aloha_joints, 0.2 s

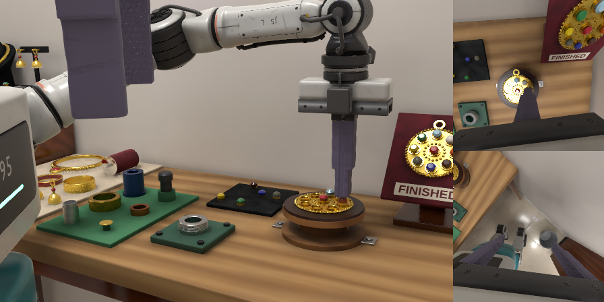R joints 161 37 -112 89 -35 115 -127, 309 -208 303, 0 0 -100, 0 -100 0, 128. L joints 119 27 -113 63 -64 94 -86, 565 221 82, 1 0 -100, 88 -47 0, 0. Torso joints 212. Base. Camera 357 -511 331, 4 97 -24, 100 -5 -3
[2.079, 0.470, -1.965, 1.108, -1.110, 1.643, -1.500, 0.00, 2.810, 0.645, -1.955, 1.545, -0.605, 2.008, -2.213, 1.00, 0.212, 0.000, 0.000, 0.000]

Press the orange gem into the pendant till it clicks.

[2.081, 0.470, -1.978, 1.114, -1.103, 1.632, -1.500, 0.00, 2.810, 0.644, -1.955, 1.541, -0.605, 2.011, -2.214, 1.00, 0.211, 0.000, 0.000, 0.000]
